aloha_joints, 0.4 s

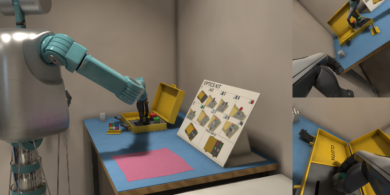R joints 50 33 -55 79 42 -54 20, 583 -197 52, -1 0 -100, 94 33 0, 21, tips 15 29 124, 21 65 125, 4 65 126. L joints 2 21 -6 139 26 -93 1, 363 198 123, 0 0 -100, -91 41 0, 56, tips 15 -11 124, 21 -82 125, 4 -82 125. Torso joints 381. Base. Camera -705 -1182 480, 79 59 -19, 59 -81 -3
[0.029, 0.361, -0.111, 2.423, 0.454, -1.625, 0.022, 0.58, 0.015, -0.011, 0.124, 0.021, -0.082, 0.125, 0.004, -0.082, 0.125, 0.879, 0.577, -0.965, 1.379, 0.741, -0.943, 0.341, 0.22, 0.015, 0.029, 0.124, 0.021, 0.065, 0.125, 0.004, 0.065, 0.126, 0.381, 0.000, 0.000, 0.000]

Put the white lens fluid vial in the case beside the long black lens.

[0.029, 0.361, -0.111, 2.423, 0.454, -1.625, 0.022, 0.58, 0.016, -0.012, 0.124, 0.021, -0.082, 0.125, 0.004, -0.082, 0.125, 0.878, 0.578, -0.965, 1.379, 0.741, -0.942, 0.341, 0.34, 0.015, 0.023, 0.124, 0.021, 0.071, 0.125, 0.004, 0.072, 0.125, 0.381, 0.000, 0.000, 0.000]
